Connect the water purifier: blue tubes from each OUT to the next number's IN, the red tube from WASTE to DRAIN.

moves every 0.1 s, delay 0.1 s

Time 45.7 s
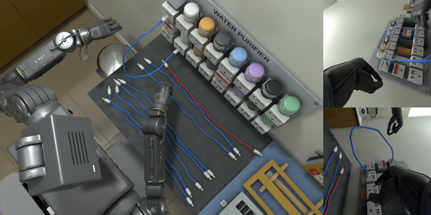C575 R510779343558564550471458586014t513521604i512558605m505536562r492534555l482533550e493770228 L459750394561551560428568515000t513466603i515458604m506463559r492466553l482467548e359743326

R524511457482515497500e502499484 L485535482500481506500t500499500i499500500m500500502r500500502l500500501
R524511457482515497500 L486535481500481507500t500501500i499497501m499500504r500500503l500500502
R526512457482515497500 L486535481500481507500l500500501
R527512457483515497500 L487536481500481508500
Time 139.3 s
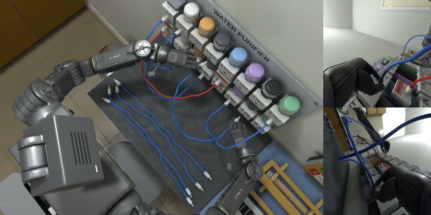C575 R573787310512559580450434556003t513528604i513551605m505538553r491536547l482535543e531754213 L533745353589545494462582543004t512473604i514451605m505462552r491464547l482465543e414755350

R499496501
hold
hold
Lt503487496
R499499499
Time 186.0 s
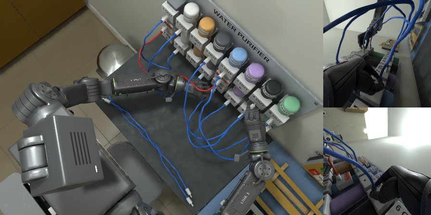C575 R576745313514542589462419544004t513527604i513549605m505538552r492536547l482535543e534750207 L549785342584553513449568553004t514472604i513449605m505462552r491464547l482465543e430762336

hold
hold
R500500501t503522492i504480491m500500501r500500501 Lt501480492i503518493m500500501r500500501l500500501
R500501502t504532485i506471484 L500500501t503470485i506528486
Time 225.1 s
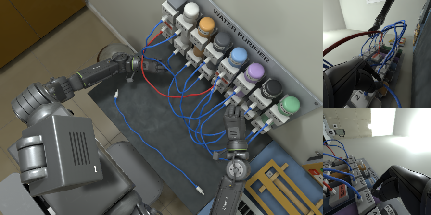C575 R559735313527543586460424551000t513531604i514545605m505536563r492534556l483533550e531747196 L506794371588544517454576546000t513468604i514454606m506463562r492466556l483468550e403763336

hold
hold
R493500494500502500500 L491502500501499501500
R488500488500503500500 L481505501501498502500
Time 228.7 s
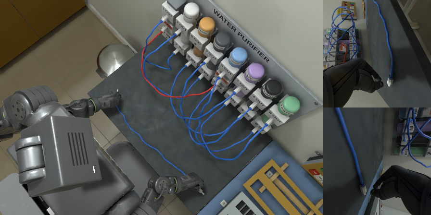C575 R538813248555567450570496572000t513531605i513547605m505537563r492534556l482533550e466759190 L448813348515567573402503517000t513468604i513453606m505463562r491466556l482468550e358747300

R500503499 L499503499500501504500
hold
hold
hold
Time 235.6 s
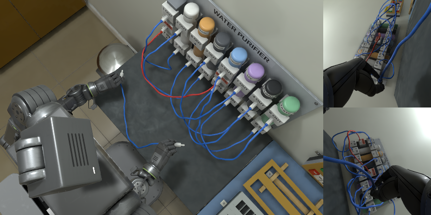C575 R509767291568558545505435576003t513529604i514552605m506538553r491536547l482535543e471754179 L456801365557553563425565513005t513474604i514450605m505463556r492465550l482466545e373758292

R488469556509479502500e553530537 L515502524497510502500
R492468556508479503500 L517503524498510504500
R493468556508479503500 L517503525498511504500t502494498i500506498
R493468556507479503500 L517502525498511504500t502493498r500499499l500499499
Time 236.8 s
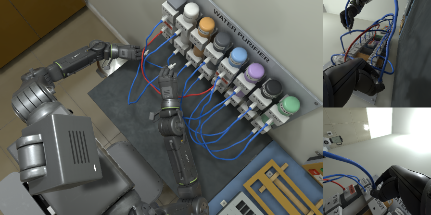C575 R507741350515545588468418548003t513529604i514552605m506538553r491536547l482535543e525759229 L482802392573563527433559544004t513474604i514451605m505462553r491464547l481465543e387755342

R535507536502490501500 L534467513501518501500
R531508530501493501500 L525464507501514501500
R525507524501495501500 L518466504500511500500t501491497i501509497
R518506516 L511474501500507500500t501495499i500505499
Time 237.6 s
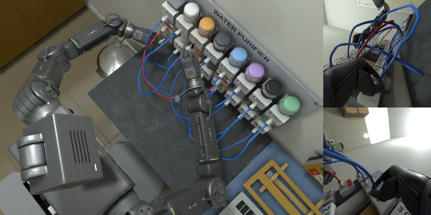C575 R522745367502543590463416541003t513529604i514552605m506538553r491536547l482535543e537747244 L496786397577564507446558561005t513475604i513451605m505463554r491464548l482465544e403746359

L500499498
hold
hold
hold
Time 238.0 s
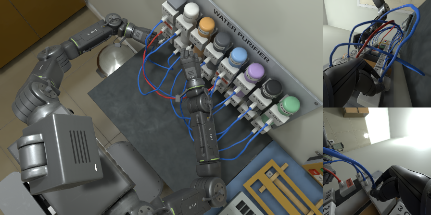C575 R522745367502543590463416541003t514529604i514552605m506538553r491536547l482535543e537747244 L496785397577564507446558561006t513475604i513451605m505463556r491465549l481465545e403746359

R499499498 L499499498
R499498497 L499498497
hold
hold
hold
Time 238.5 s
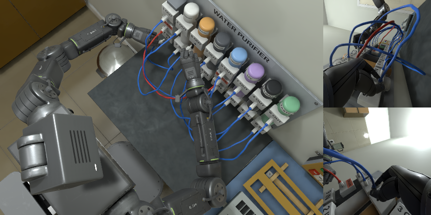C575 R522745367502543590463416541003t514529604i514552605m506538553r491536547l482535543e537747244 L496785396577564507446558561006t513475604i513451605m505463556r491465549l481465545e402746359

hold
R500500499501502500500
R501500500502504499500
R502501502503506497500 L502499499499498501500
R503501502503508496500 L505499501498495502500
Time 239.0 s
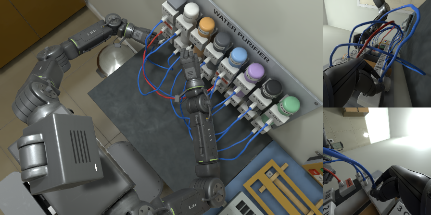C575 R522745367504542590464416541003t514529604i514552605m506538553r491536547l482535543e536748244 L496785396577564507446558561006t513475604i513451605m505463556r491465549l481465545e402746359

R503501502503507497500 L506499501498494503500
R503501500502506498500 L506499501498494503500
hold
hold
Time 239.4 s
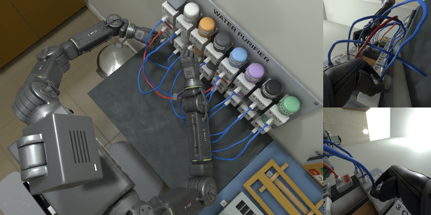C575 R524746368514539591464416541003t514529604i514552605m506538553r491536547l482535543e529753245 L498785397574567511440558555006t513475604i513451605m505463556r491465549l481465545e402746359

hold
R500497499 L500498500
R501496499 L500498501
L501498501
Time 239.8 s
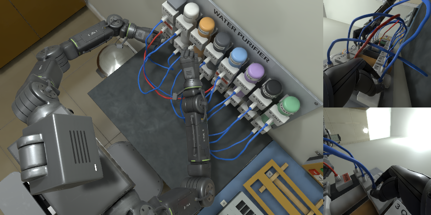C575 R524745368515539591464416541003t514529604i514552605m506538553r491536547l482535543e529753245 L498785398574567511439558555006t513475604i513451605m505463556r491465549l481465545e402746359

R502498500 L502499501
R503499501 L503499501
R503500502 L503499501
hold
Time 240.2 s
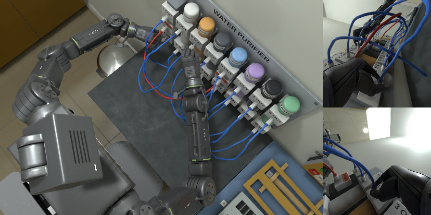C575 R525745369515539591464416541003t514529604i514552605m506538553r491536547l482535543e530753245 L499785399574567511439558555006t513475604i513451605m505463556r491465549l481465545e403746359

hold
hold
R502500499500499501500t502515495i502484494 L501500499500498500500t501492498r500500501l501501501
R503501499500497501500t503525489i504475488m500500501r500500501 L502500499500496500500t502487496i502510497l501500500
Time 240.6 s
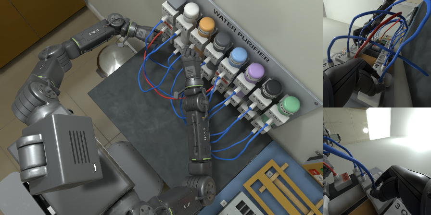C575 R525745369514539591464416541003t514529605i514552605m506538553r491536547l482535543e530752246 L499785399574567511439558555006t513475604i513451605m505463556r491465549l482466545e404746359

R504501500500497500500t504533483i506468482 L503500500t502483494i502513495m500500499r500500499
R505501501t504533482 L504500502m500500498r500499498l500499498
R507502503501499499500i506469481m500500499r500500499 L506501504501501499500t502481494i502516494
R508502504501499499500 L506501505501502499500t503478492i504519492m500500498r500499498
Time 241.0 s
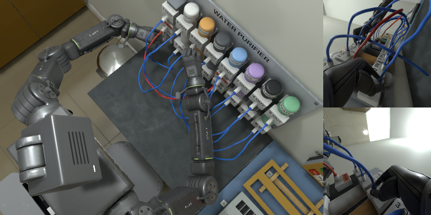C575 R526745370511538592463416540001t514530604i514551605m506538553r491536548l482535543e532751247 L500786399573567513438558553004t514473604i513452605m505463554r491464548l482465544e405746359

R508502505501499499500t504532483 L507501505t503475490i505522490l500500499
R508502505 L506501505t503472487i505525487
R507501504501500499500 L504500502500498501500t503470485i506527485
R507501504 L502500501499497502500t503467483i506530482
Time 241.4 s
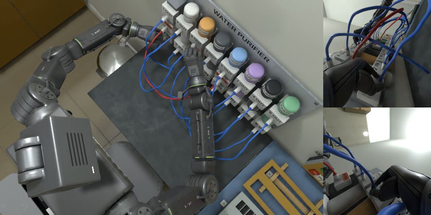C575 R527746370510537592461416538002t515530605i514550605m506538553r491536547l482535543e532750248 L501786400574566512439558554003t514473604i514452605m505463553r491464547l481465543e407746360

R509502505501499498500 Li506530482
R511503506501499498500 L503502502499498501500
R513503507502499498500 L504502502
R514504508501499498500t500534481i506470483r500501500 L505502503
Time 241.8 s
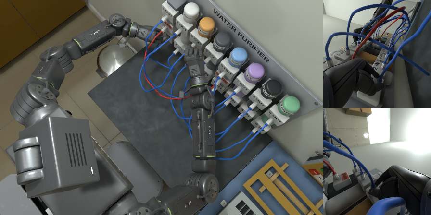C575 R528745371509535593458416535002t519529605i514550604m506538553r491536547l482535543e532749249 L501786400573567514437558552002t513472604i514452605m505463553r491464547l481465543e406746359

R514505509
hold
R506503503497504503500 L505501504501502499500
R501502501494507506500 L505500505502504498500
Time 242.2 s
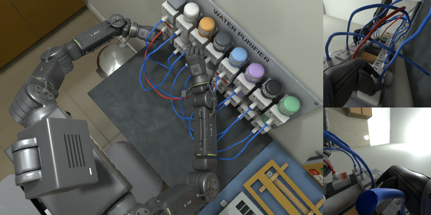C575 R528745372509534594457417535001t519531604i513551604m506538552r491536547l482535543e533748250 L501786400573567513438558552002t514472604i514452605m505463553r491464547l481465543e407746360

R501502501494506506500 L507501508502504498500
R503503502 L508501509502504498500
L510501510502503498500
R505503503 L510501510502503499500t502469484i506531481
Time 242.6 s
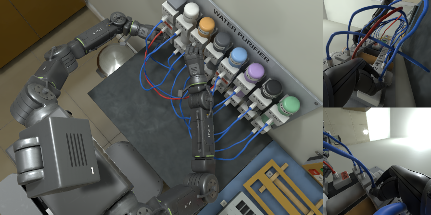C575 R528745371512539591463416540001t517530604i513551605m506538552r491536547l482535543e532749249 L502786401576565511442558557002t515472604i514452605m505463553r491464547l481465543e410746360

R506504503 L509501509
hold
R504502502 L504501503499495502500
R502501500500500500500t503533481 L500500498497492503500
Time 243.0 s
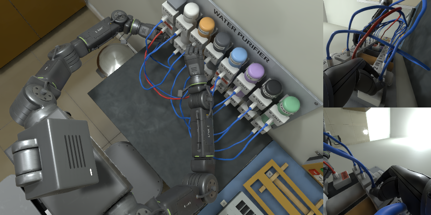C575 R528745371512539591463416540001t517530604i513551605m506538552r491536547l482535543e532749249 L502786401576565510443558558002t517472604i514452605m505463553r491464547l481465543e413745361

R501501499 L500499497497492503500
L501499498
L501499499
hold
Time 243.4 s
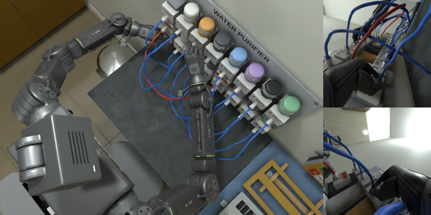C575 R528745371511538592463416540001t517530604i513551605m506538552r491536547l482535543e532750248 L502786401573567513438558553002t515472604i514452605m505463553r491464547l481465543e407746360

hold
R500500498499501501500 L500499498499499501500t504468483
R498500497 L499498497
R498500497499501501500 L498498496
hold
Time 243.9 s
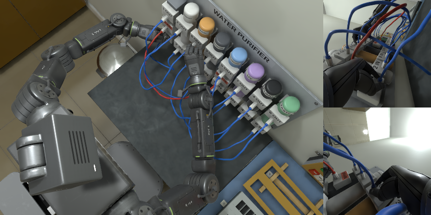C575 R528745371512539591464416541001t516530604i513551605m506538552r491536547l482535543e532750248 L502786401573567513437558552002t514472604i514452605m505463553r491464547l481465543e406746360

hold
hold
R500500497t502518493i503483494 L499498498t503482494i503517493
R500499497t501500500i500499500 Lt501500500i500501500
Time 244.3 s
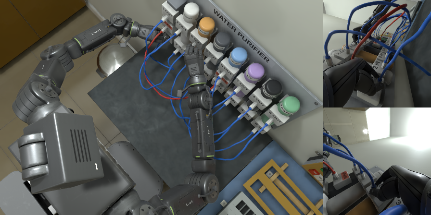C575 R527745371512539591464416541001t516530604i513551605m506538552r491536547l482535543e532750247 L502786400573567513437558552002t513472604i514452605m505463553r491464547l481465543e405746360

R499497492t500499500i500501500 L495494497t500501500i500499500e497501498
R497495486t500499500i500501500 L490491496t500501500i500499500
R496493482t500499499i500501499 L486487495t500500499i500499499
R496492481t500498500i500502500 L486487494t500501499i499498499
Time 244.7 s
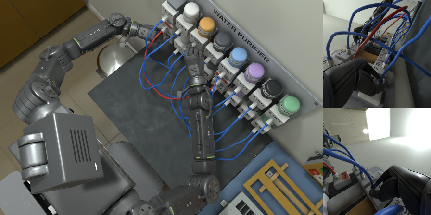C575 R527745369512540591464416541004t516528605i513553605m506538552r491536547l482535543e533751244 L500784400572568513437558552007t513476605i514450606m505463553r491464547l481465543e402746359

R498494487t499494500i500503500m500500502r500500501l500500501 L490491495t500503500i499494500m500500503r500502502l500501503
Rt498495500m500499506r500498505l500500503 Lm500500504r500501503
Rt498496500i500501500m500499507r500499503l500499503 Lm500502505r500502505l501501505
Rt498498500m500499506r500498505l501498504 Lm500501505r500500504
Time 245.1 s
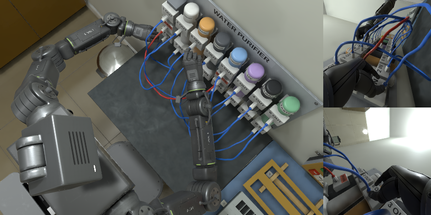C575 R526743365512540591464416541010t515523604i513556605m506537556r491535550l481535545e534751242 L496781399573568513437558552011t513478604i513445605m505463556r491465549l481466545e398745359

Rm500500504r500499504l500499503 Li500499500m500500504r500500502l500500502
Rt499503500i500498500m499500503r500499504l501499504 L499499498t500497500i500503500m500499504r500501504l500501503
R498497495500501500500t499505500i500496500 L495502498501500499500t499495500i500505500r500501503
R497495491501502500500t499505500m500500501 L491506499503499497500
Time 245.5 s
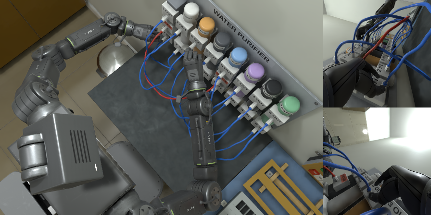C575 R526743365512540591464416541009t513524605i513555605m505536561r492534555l482533549e534751241 L496781399573567513437558552010t513477604i513445605m505463561r492466554l482467549e398745359

R496492485502504500500t499505500i500496500 L484512499504499495500t500496500i501505500
R494491480503506500500t500504500i500496500 L478517499506498493500t500496500i500505500
R490488473504508500500t500504500i500496500 L470523499506498491500t500496500i500504500
R487487465504509500500t500502500 L464527499506497490500t500496500
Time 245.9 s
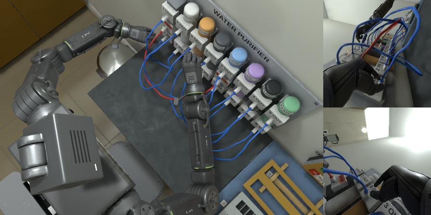C575 R525741361516538591466416541002t513529605i513551605m506536562r492534555l482533550e531753238 L492785399576563517439559553003t512472604i513451606m505463562r492466555l482468550e396748356

R483488455505511501500t501505499i501496499l500500499 L457530500504495491500t501497499i501505499l501500499
R481491446506513502500t500501500i500499500l500499500 L454530499502493492500t500499500i500501500l501500500
R482497440506513502500t500503499i500498499l500499500 L455525495499492494500
R486504437504512502500t500506498i501494498m500500498r500500498l500500499 L459518488498492495500t500500501
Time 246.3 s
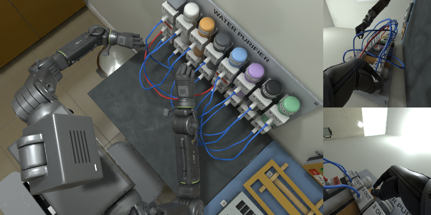C575 R520737347527533590472413541000t513533604i514547605m506536562r492534555l482533550e519763226 L478795400581553524443563553000t513468604i514455605m505463562r492466555l482468550e393752349

R493512437502510501500t500501500i500500501m500500501r500500501l500501500 L466509480497492496500i500499500
R498519438501508500500t500503499i500497499m500500499r500500499l500501500 L472503473497493497500
R503524440499507499500i500498499m500500498r500500498l501501498 L477497467498493497500
R506527441498505499500t500497501i500501501m500500501r500500501l500500501 L480494464498494497500
